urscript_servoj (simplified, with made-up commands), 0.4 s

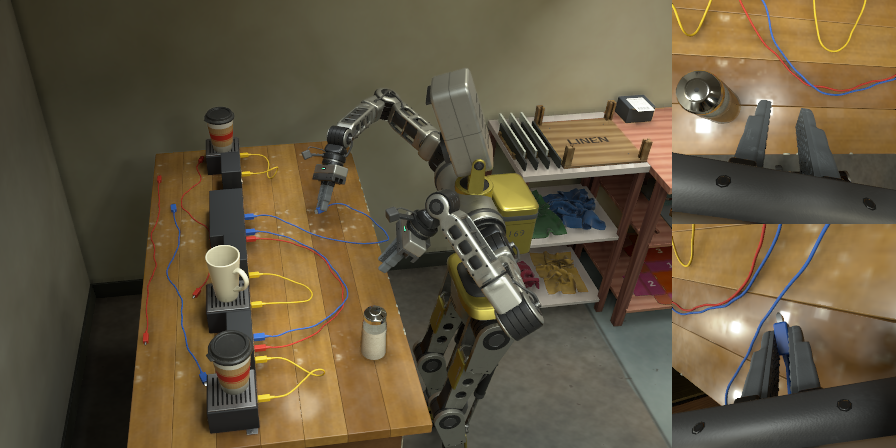R joints 113 62 -100 118 -70 52 34, 440 -127 1162, 32 60 -73, 43 -78 -45, 10. L joints 151 77 -98 123 -72 98 39, 344 297 1301, 57 -10 -82, -17 -99 0, 24. Torso joints 475. Base. Camera 633 1548 2411, -11 -78 -61, -99 14 0
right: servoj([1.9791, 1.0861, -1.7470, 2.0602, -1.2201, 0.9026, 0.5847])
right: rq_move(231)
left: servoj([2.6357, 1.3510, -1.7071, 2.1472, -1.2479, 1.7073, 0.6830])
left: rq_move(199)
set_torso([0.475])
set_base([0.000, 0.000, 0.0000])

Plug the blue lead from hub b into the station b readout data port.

right: servoj([1.7408, 1.1774, -1.5925, 1.9091, -0.6661, 0.8474, 0.2835])
right: rq_move(255)
left: servoj([2.6362, 1.3506, -1.7070, 2.1478, -1.2480, 1.7079, 0.6839])
set_base([0.000, 0.000, -0.0001])
